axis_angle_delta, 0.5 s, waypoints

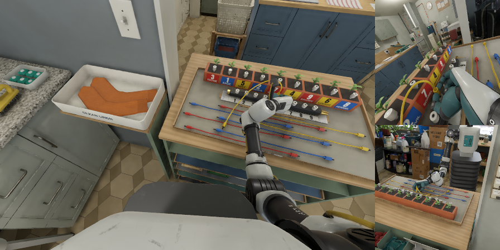R 609 -393 71, 85 -15 -50, -16 -99 3, 3, tips 18 33 107, 19 56 109, 7 45 62, -10 43 56, -22 41 51. Base. Head 3 57. Camera 68 2 632, 53 3 -85, 6 -100 0

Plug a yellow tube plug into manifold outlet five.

position: 0.0 -0.1 -0.8; rotation: 0.12 0.95 -0.28 0.3; gripper: 0.0; thumb: 0.1 2.2 -1.5; index: 0.5 -2.3 -1.8; middle: 0.0 0.0 0.0; ring: -0.1 0.1 0.0; little: 0.0 0.0 0.0
